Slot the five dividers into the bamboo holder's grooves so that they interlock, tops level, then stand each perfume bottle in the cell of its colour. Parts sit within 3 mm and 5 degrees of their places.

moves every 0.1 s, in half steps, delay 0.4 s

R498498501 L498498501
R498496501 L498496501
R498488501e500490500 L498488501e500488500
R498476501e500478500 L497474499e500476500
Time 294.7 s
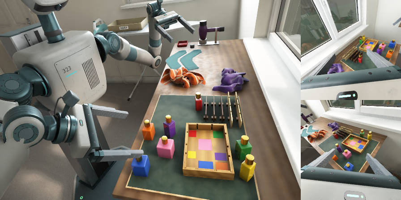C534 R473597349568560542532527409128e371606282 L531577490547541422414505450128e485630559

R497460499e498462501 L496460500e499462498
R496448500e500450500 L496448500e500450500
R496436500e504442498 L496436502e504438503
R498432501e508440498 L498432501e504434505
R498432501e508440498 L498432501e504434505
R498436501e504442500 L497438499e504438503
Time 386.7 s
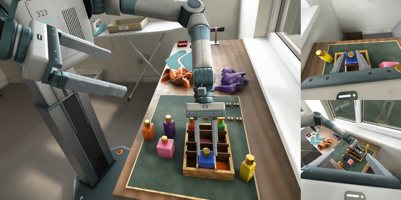C534 R473547349567560543532528409128e370556282 L527637354489571431401500516042e538548475

L429418565500516500500e514448557
L409436584502520499500e511458568
L398462596503524501500e506470568
L389480602503526501500e501484566
L388496605503526501500e497494563
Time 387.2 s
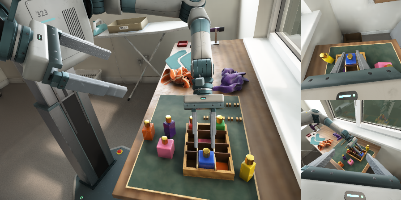C534 R473547349567560543532528410128e370556282 L524627356487571431402500519042e540542480

L387506606503526501500e496500560
L387516606503526501500
L388522603503526501500
L391530601503526501500e489522545
L398532596502526499500e487526542
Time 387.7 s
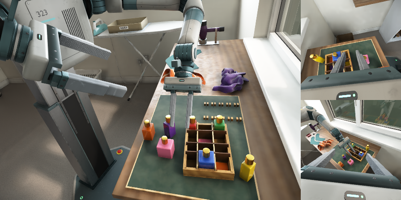C534 R473547349567560543532528410128e370556282 L505619374477572435406500533042e540537494

L411536583502522499500e489526532
L432536566500516500500e489524523
L456532541501510502500e493520512
L476526523
hold
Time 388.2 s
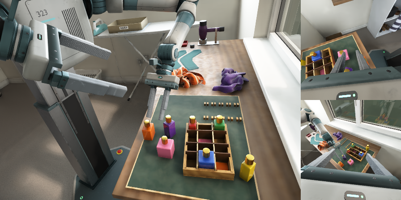C534 R473547349567560543532528410128e370556282 L483623394467573441413500549042e538541506

L495508504
hold
hold
hold
hold
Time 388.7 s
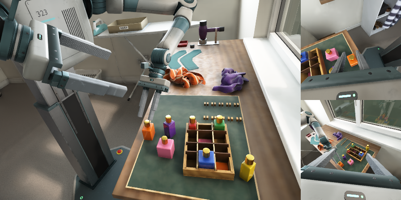C534 R473547349567560543532528409128e370556282 L474629402462573444417500555042e536546510

hold
hold
L500498500
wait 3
L496516502
L496534500499502498500
L496548500
L498550501
L499536503
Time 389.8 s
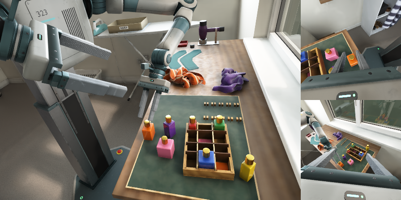C534 R473547349567560543532528409128e370556282 L474630402462573444417499555042e536546509

hold
L498506501
L498502501500500500460
L498500501500500500460
L498498501500500500465
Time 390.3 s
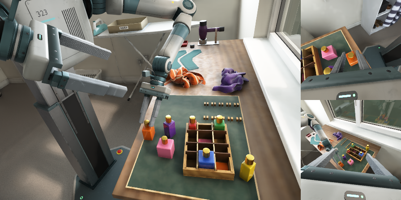C534 R473547349567560542532528409128e370556282 L474638402462573444417500556042e535552508

hold
L499496503
L499482503e505486497
L498462501e509474500
L498434501e512458503
L500412500e514442502
L511394490e519424498
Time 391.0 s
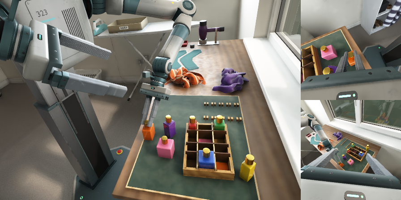C534 R473547349567560543532528409128e370556282 L474639402462573444417500556023e535552508

L527386478500498500500e523406487
L549392459e525396473
L569404445500498500500e522392458
L586420430e519398453
L596432423498496501500e512420447
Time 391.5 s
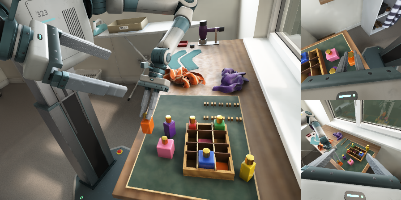C534 R473547349567560543532528409128e370556282 L475626402462574444417500556023e537544509

L602446417
L604456417497494499500
L606464416
L608470415
L608478415500496500500
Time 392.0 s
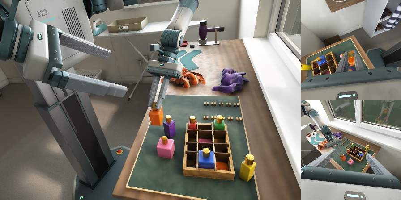C534 R473547349567560542532528409128e370556282 L489608391463574444417499555023e541524502

L608484415498494501500e501528433
L609492414e498532428
L608502415e496536418
L606518416499496498500
L600536421499494498500
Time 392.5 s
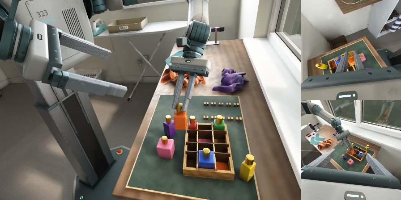C534 R473547349567560542532527409128e371556282 L511602373464574443415500553023e542524492

L577566438
L551592462
L523600484
L509588496
L502564504
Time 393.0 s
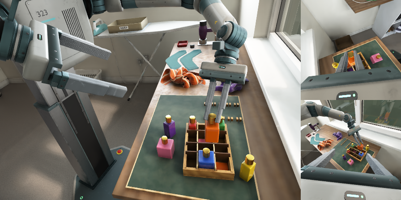C534 R473547349567560542532527409128e370556282 L533604356465574442414499551023e541531476

L500542504
hold
L499508503
hold
hold
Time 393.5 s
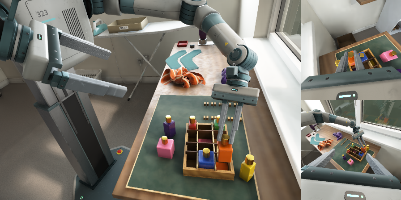C534 R473547349567560542532528409128e370555282 L540621350466573441413500550023e538544468

hold
hold
hold
L498496505
hold
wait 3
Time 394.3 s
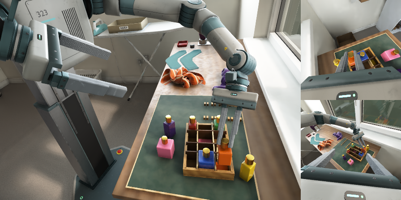C534 R473547349567560543532528409128e370556282 L540624350467574441413500549023e537546467

L499502503501502502500
L500512504
L499532503
L499550503498500501500
L499558503
L499558503
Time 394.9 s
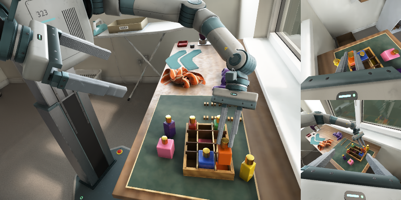C534 R473547349567560543532528409128e370556282 L540624351466574441413500550023e537546468

L499544503
L499528503
L499514503
L499504503
hold
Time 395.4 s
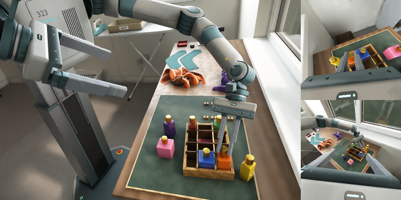C534 R473547349567560543532528409128e370556282 L540635351465573441414499550023e535553465

hold
L497496504500500500519
hold
L499498503
hold
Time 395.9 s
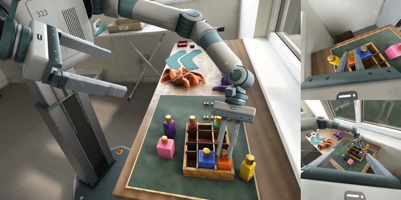C534 R473547349567560543532528409128e370556282 L540638351465573441413499550023e534556464

L499496503
L499478503
L497456504
L492428506e520450515
L477412513
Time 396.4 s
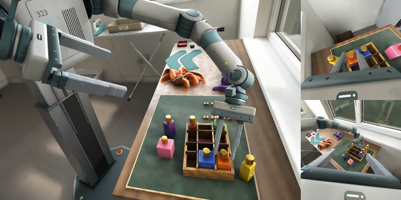C534 R473547349567560543532528409128e370556282 L540638351465573441413499550042e534556464

L447422532500502500500
L413444549
L389474565500504500500
L376494569
L374510570e510466548
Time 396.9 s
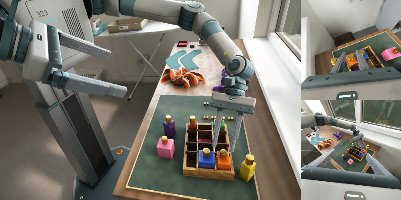C534 R473547349567560543532528410128e370556282 L538627352466573441413500550042e537549467

L372520571e508468534
L375524567500504500500
L380528564
L395526558
L413522546e500500500
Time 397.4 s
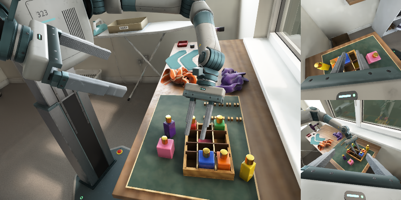C534 R473547349567560543532528410128e370556282 L516623363466573441414500551042e540539480

L440516533501502502500e497522508
L463514520e496534515
hold
L492504506
hold
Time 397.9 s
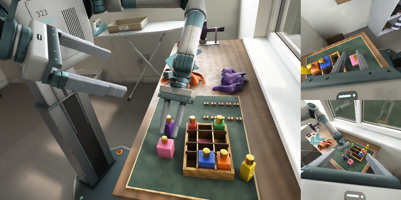C534 R473547349567560543532528410128e370556282 L495628374465573442415500552042e541533482

hold
hold
L498518501
L498536501
L496550502
L496550502
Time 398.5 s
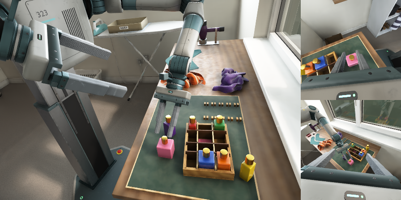C534 R473547349567560543532528410128e370556282 L492630376464573443415500553042e541537484

L497536504
hold
hold
L499500503499500498460
L499498503500500500460
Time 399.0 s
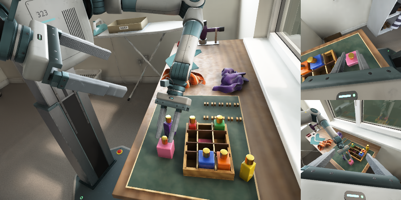C534 R473547349567560543532528409128e370556282 L491638376464573443415499553042e540542483

L498498501500500500460
L498498501500500500490
L498494501500498500490
L503472501500494500490
L507448501500488500500
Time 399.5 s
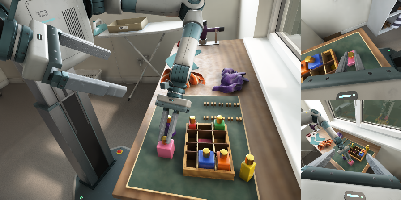C534 R473547349567560543532528409128e370556282 L492639376464573442415500553023e540543483

L519432502500476500500
L528428502498464501500
L539436503498454501500
L546444502497450499500
L547452502497448499500
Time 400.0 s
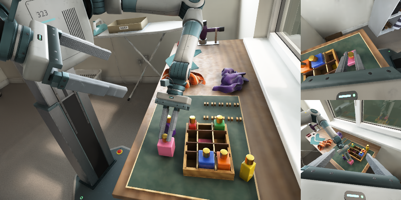C534 R473547349567560543532528410128e370556282 L493635376466574442413500550023e540543484

L547458502497448499500
L547462502497448499500e482542527
L548464503498448501500e484538517
L546468504498448501500e487534504
L547470506498448501500e486536498
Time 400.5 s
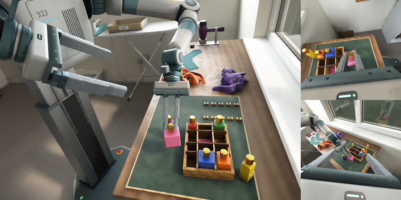C534 R473547349567560543532528409128e370556282 L501624376486574434402500520023e537550497

L545474505497448499500e488534488
L546476507499448498500
L546478507499448498500
L544480508500450500500
L545482510498450501500
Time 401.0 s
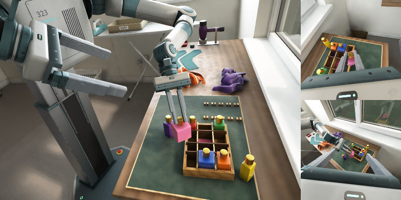C534 R473547349567560543532528409128e370556282 L511617377511574433401500484023e534558501

L545484510498450501500
L543490510499448498500
L543492510499448498500e491524449
L541498511499448498500
L541502511499448498500
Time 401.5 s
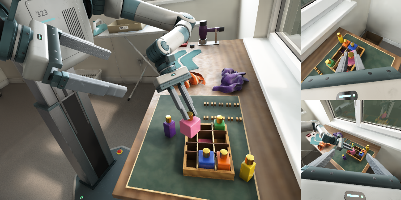C534 R473547349567560543532528409128e370556282 L520614378533574441413500450023e532564496

L540512514500450500500
L537522513500452500500e484526452
L532538511500460500500e493508459
L523548511499470498500e503490465
L515544508499482498500e508482476
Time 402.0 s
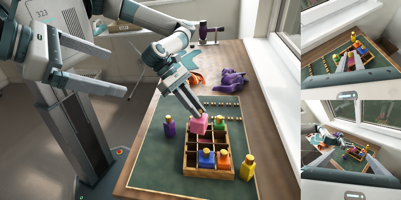C534 R473547349567560542532528409128e370556282 L529614380553573457437500422023e529570487

L505534506e509482487
L502518504e505488493
L499508503
hold
hold
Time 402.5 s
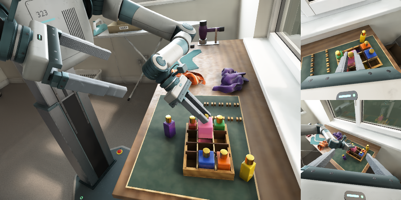C534 R473547349567560543532528409128e370556282 L535622381562573471457500410023e528572479

hold
L499504503
L496512502e504492494
L496532502e507482488
L496548502e513470481
L499558503e513468476
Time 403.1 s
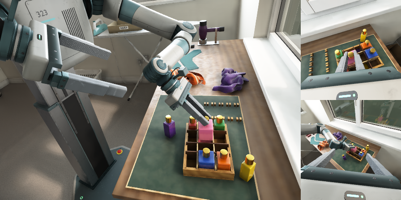C534 R473547349567560543532528409128e370556282 L535624381561573471457500410023e529570478

L500556504e512470474
L500542504e509476478
L500528504e507482483
Le504488489
L499504503
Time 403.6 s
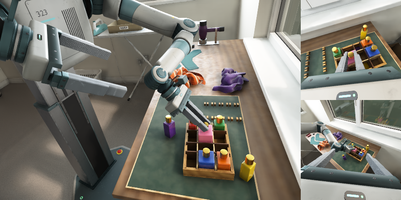C534 R473547349567560543532528409128e370556282 L535633381562573471457500410023e530567476

hold
hold
hold
L499498503500500500519
hold
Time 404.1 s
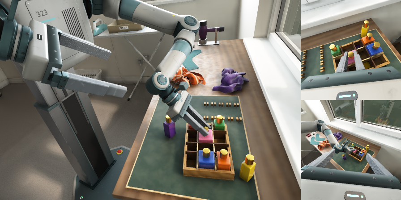C534 R473547349567560543532528410128e370556282 L535638381561573471457500410023e532564473

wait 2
L499488503
L499468503
L504438494500504500500
L511412481499510498500e523444498
L525402459499520498500
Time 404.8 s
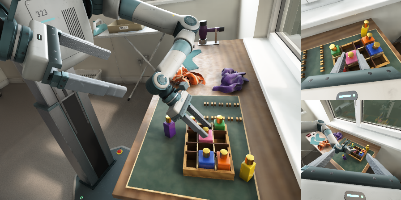C534 R473547349567560543532528409128e370556282 L535638381561573471457500410042e532563473

L542414435498530496500
L554436418496538497500
L560460409496542497500e515446495
L562478403496544497500e511456490
L561494402496546497500e507464481
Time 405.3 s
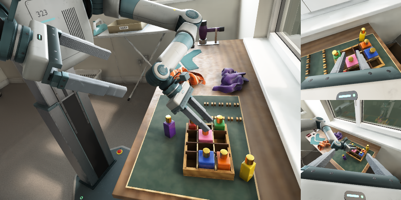C534 R473547349567560543532528410128e370556282 L536626378560573468453500412042e535556473

L560510402494546496500e502478477
L559520407494546496500
L551528418495540498500
L541530433495534498500
L527530456496522497500
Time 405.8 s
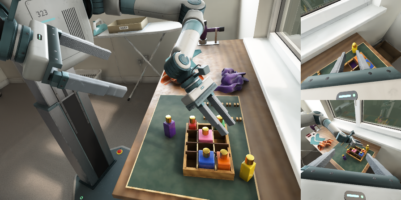C534 R473547349567560543532528409128e370556282 L548618360550571451430500429042e538545471

L516528477497514499500
L505520493
hold
L499504503
hold
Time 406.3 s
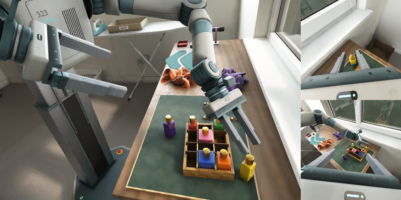C534 R473547349567560542532528409128e370556282 L558624344537569438414500449042e537544465

hold
hold
L498516501
L496534502e490524489
L496548502e487532486
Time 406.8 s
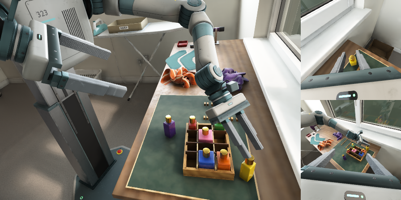C534 R473547349567560543532528409128e370556282 L559627343535569436412500452042e537546464

L499548503e487532486
L499534503e490526489
Le494516492
hold
L499500503500498500460
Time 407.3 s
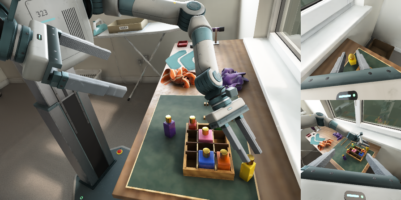C534 R473547349567560543532528409128e370556282 L559632342535569436412500452042e536548463

L499500503500498500460
L499498503500500500472
hold
L499496503
L499482503
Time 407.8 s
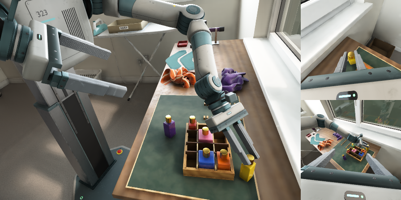C534 R473547349567560543532528409128e370556282 L559636342535569437413500451023e535552462

L499462503
L499432503e514454502
L497410504500498500500e518438505
L487390511500494500500e519432513
L474382519500488500500e519434515
L451388537500476500500e513452514
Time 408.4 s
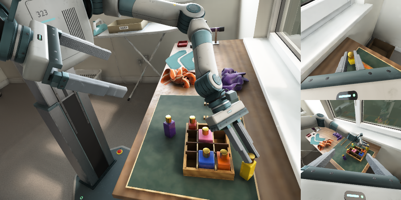C534 R473547349567560543532528410128e370556282 L559633342535569437413500451023e535550463

L431404551499464498500e507474510
L416428561499456498500e499496494
L410448566497452499500e493508477
L407470569498450501500e487520460
L405486570500450500500
